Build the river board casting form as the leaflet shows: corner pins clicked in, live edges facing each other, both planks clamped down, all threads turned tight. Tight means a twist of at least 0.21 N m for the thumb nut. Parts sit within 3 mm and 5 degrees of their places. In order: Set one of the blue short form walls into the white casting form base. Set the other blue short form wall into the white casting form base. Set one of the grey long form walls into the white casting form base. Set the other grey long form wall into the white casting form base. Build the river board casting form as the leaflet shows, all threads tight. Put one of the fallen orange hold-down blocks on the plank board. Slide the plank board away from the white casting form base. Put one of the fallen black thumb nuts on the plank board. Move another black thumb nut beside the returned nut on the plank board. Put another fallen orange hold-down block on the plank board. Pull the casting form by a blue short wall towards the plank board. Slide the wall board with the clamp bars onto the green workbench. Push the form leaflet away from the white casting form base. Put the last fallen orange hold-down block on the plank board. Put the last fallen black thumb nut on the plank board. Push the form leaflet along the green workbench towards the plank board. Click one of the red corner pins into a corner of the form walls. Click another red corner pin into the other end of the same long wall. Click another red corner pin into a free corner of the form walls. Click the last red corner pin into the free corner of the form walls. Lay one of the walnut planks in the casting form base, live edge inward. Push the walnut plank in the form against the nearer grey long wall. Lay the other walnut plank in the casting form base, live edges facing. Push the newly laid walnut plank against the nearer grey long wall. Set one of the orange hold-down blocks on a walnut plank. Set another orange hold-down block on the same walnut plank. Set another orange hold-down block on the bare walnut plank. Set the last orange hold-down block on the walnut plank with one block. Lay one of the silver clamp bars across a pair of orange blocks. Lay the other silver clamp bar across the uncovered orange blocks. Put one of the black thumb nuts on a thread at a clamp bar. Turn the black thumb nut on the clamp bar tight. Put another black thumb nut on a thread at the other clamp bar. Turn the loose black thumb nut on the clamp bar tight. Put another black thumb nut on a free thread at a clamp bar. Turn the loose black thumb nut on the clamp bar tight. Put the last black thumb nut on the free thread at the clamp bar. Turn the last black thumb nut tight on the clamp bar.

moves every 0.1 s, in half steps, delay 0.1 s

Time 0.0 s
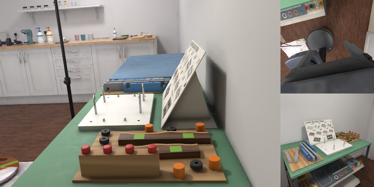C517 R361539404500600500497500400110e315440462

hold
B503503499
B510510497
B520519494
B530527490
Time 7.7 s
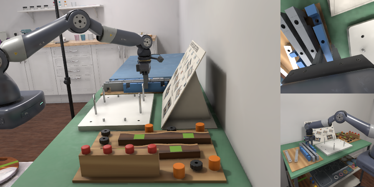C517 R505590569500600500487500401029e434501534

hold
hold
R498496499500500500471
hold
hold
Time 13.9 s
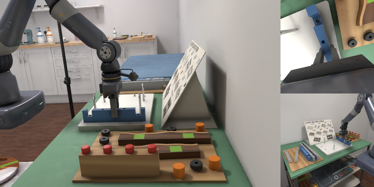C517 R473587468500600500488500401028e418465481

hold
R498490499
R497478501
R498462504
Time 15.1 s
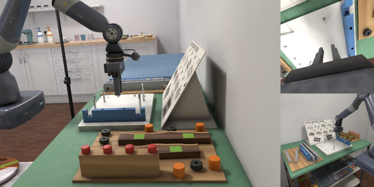C517 R476573494499600500488500401028e412458493

R511498609
R509498608
R509498608
R510498607
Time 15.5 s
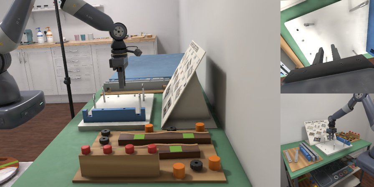C517 R479573518499600499488499401028e414460505

R510498607
R509496608
R508496610
R509498608500502500500
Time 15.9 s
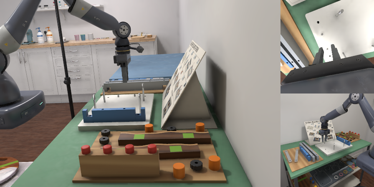C517 R481573539499600499488499401028e416465517

R510498607
R510498607
R509496608
R510498607
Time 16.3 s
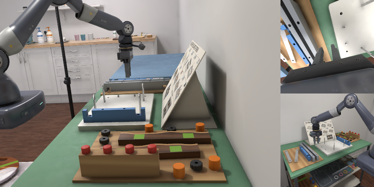C517 R483573567499600499487499401028e418472529

R510498607
R510504602
R507514590
R505522568
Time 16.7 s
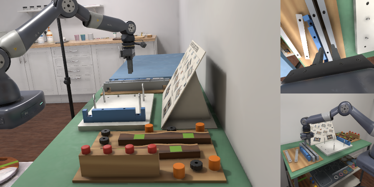C517 R486574590499600499487499401028e421485541

R502524535
R501518512
R498508504
hold
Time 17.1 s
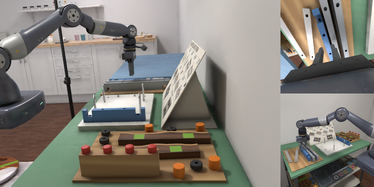C517 R487578597499600499487499401028e423495547

hold
R499498497
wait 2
R498498499
R498498499501500498472
hold
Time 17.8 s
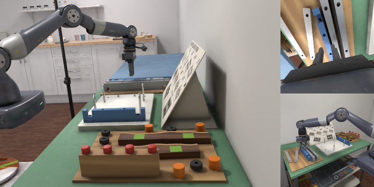C517 R487579597500600499487499401028e423495547

R498496499500500500500
hold
hold
hold
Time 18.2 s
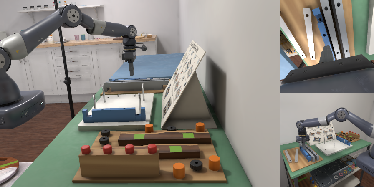C517 R487579597500600499487499401000e423495547

R497500496
R497508496
R498518499
R498524499
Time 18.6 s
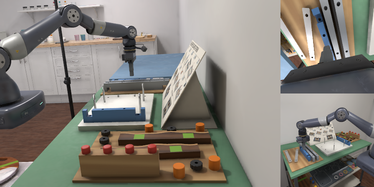C517 R487580597500600499487499401000e423495547

R498522499
R496516498
R498514499
R497512505
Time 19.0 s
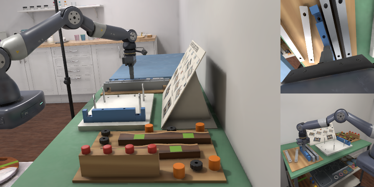C517 R487584597500600499487499401000e423497548

R499512511
R499512515
R500510513
R499502506
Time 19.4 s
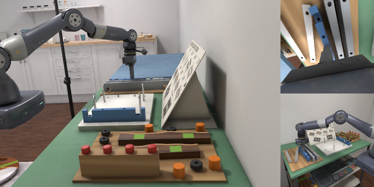C517 R487584600500600499487499401000e424499549

R497494501
R497486496
R499480497
R499484497
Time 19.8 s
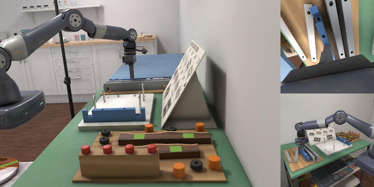C517 R487582600500600499487499401000e423500550

hold
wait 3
R499496497
hold
hold
